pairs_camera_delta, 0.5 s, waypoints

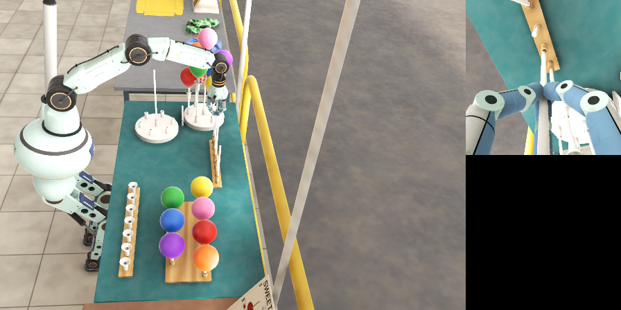R -75 -199 2079, -7 77 63, -72 -48 50, 2, tips 0 -8 146, 7 4 146, -10 5 146. Base. Camera 1435, 8 -76 -65

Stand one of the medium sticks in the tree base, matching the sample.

position x=-149 y=-53 z=+37 rotation rx=+0.7 ry=+0.6 rz=+0.9 grip=-2 thumb thumb_x=+0 thumb_y=+10 thumb_z=-5 index index_x=-12 index_y=-6 index_z=-8 middle middle_x=+13 middle_y=-7 middle_z=-8
